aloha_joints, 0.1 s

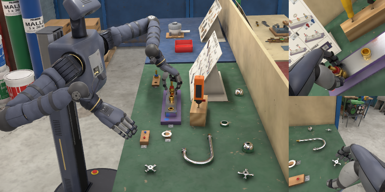R joints 127 113 -109 125 85 -65 48, 409 -424 174, 20 46 -86, 92 -40 0, 70, tips 15 4 125, 21 89 125, 4 89 125, -13 89 121, -27 90 109. L joints 101 54 -110 134 50 -74 97, 455 170 66, -2 -9 -100, -99 -13 3, 38, tips 15 -21 124, 24 -73 125, 7 -74 125, -10 -41 66, -22 -39 60. Torso joints 657. Base. Camera 825 -1475 838, -27 86 -43, 96 28 -6
[1.754, 0.950, -1.914, 2.339, 0.875, -1.286, 1.696, 0.39, 0.015, -0.021, 0.124, 0.024, -0.073, 0.125, 0.007, -0.074, 0.125, -0.010, -0.041, 0.066, -0.022, -0.039, 0.060, 2.220, 1.978, -1.898, 2.189, 1.476, -1.129, 0.836, 0.73, 0.015, 0.004, 0.125, 0.021, 0.089, 0.125, 0.004, 0.089, 0.125, -0.013, 0.089, 0.121, -0.027, 0.090, 0.109, 0.657, 0.000, 0.000, 0.000]

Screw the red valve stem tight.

[1.743, 0.755, -1.887, 2.285, 0.975, -1.628, 2.204, 0.39, 0.015, -0.021, 0.124, 0.024, -0.073, 0.125, 0.007, -0.073, 0.125, -0.010, -0.041, 0.066, -0.021, -0.039, 0.060, 2.222, 1.976, -1.894, 2.188, 1.479, -1.134, 0.836, 0.73, 0.015, 0.004, 0.125, 0.021, 0.089, 0.125, 0.004, 0.089, 0.125, -0.013, 0.089, 0.121, -0.027, 0.091, 0.109, 0.656, 0.000, 0.000, 0.000]
